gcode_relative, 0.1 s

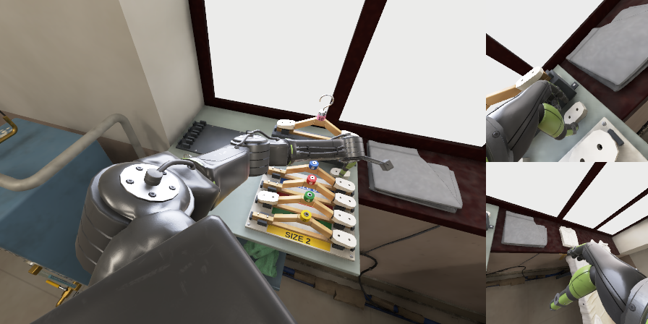R 579 -114 399, 0 0 -100, 100 0 0, 96, tips 15 -12 123, 21 106 124, 4 106 125, -13 107 122, -28 104 102. L 675 263 35, 6 2 -100, -93 -36 -7, 30, tips 15 -16 124, 15 -78 125, 6 -43 74, -10 -40 66, -21 -39 60. Base. Head 54 48. Camera 72 64 640, 39 54 -74, 81 -59 0

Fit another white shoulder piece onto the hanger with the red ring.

T1 G91 G1 X-0.3 Y0.0 Z0.1
T2 G91 G1 X0.9 Y0.6 Z-8.2 A0.0 B0.0 C0.0 S30.3
